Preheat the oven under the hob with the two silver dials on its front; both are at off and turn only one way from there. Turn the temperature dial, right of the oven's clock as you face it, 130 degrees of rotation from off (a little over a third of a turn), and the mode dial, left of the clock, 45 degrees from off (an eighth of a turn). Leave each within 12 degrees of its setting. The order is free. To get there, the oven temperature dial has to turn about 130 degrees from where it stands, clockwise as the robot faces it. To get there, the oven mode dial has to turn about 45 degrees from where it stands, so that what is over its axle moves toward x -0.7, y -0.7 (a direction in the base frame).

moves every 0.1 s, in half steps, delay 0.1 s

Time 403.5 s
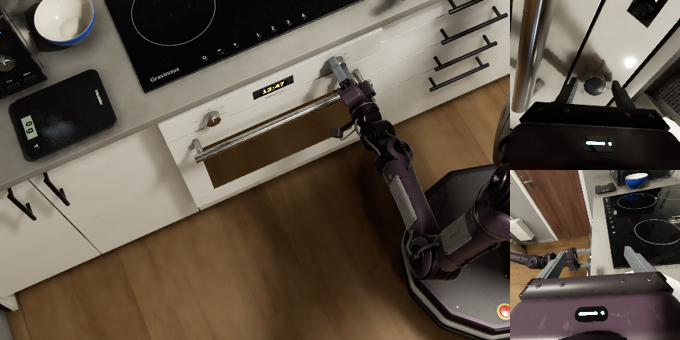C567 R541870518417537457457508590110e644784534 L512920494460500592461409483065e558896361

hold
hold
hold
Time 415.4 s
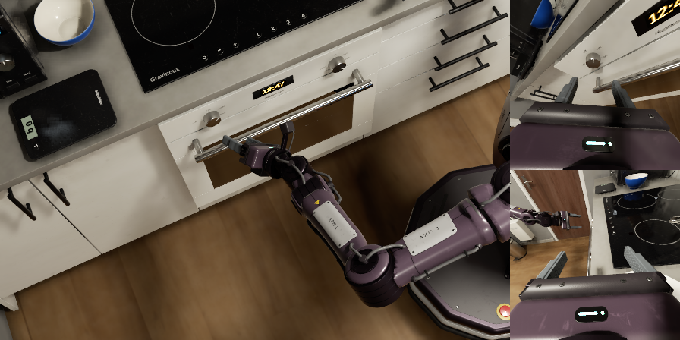C567 R541870518417537457457508590110e644784534 L451914441432543559567570526065e524846337

L527474476499496488500
L513486488
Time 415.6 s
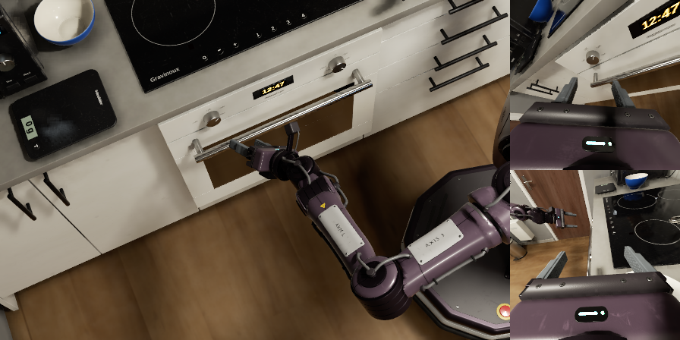C567 R541870518417537457457507590110e644784534 L455910437434548558571565527065e526842332

L503496497499500498500
hold
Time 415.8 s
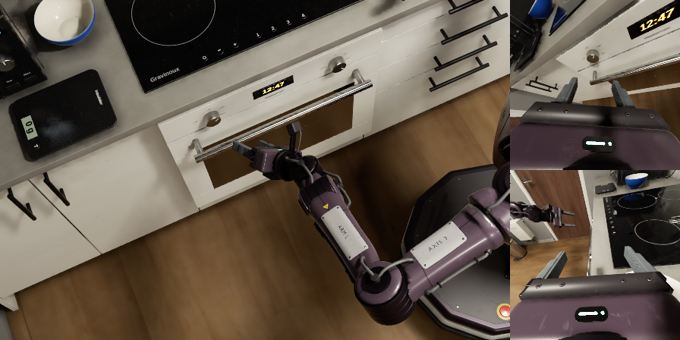C567 R541870518417537457457508590110e644784534 L457908435434549557572564528065e527841330

hold
hold
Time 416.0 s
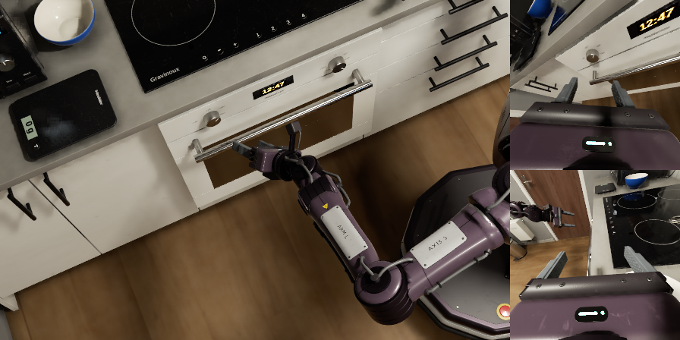C567 R541870518417537457457508590110e644784534 L457908435435550557572563527065e527841330

hold
hold
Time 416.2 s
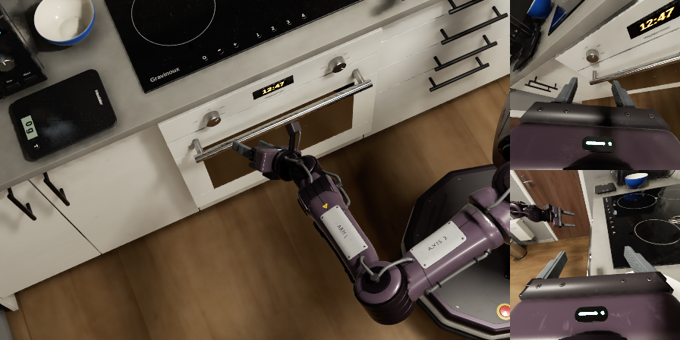C567 R541870518417537457457508590110e644784534 L457908435435550557572563527065e527841330

hold
hold
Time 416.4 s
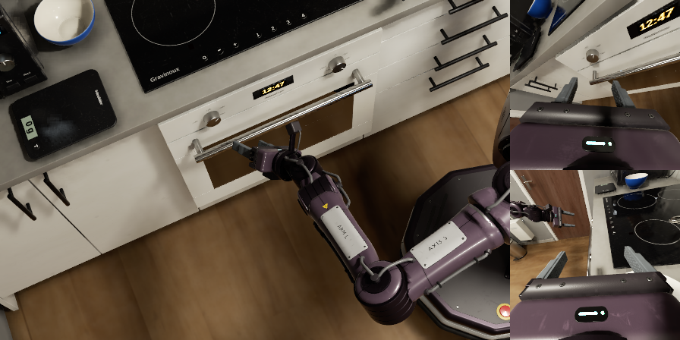C567 R541870518417537457457508590110e644784534 L457908435435550557572563527065e527841330

hold
hold
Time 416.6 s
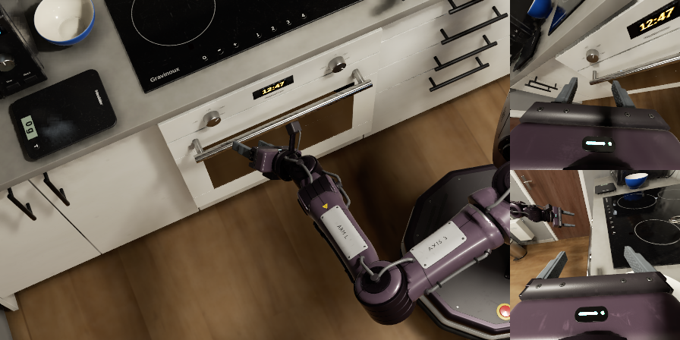C567 R541870518417537457457508590110e644784534 L457908435435550557572563527065e527841330

hold
hold
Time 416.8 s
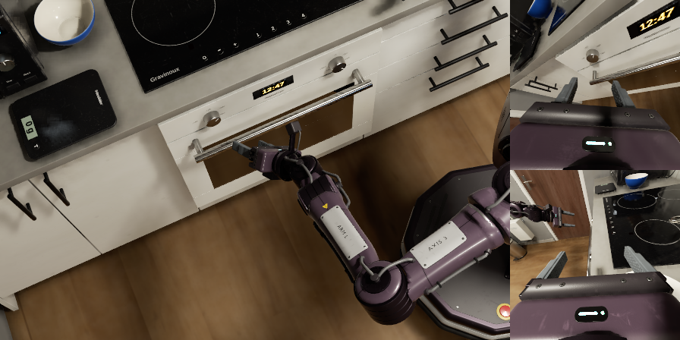C567 R541870518417537457457508590110e644784534 L457908435435550557572563527065e527841330

done
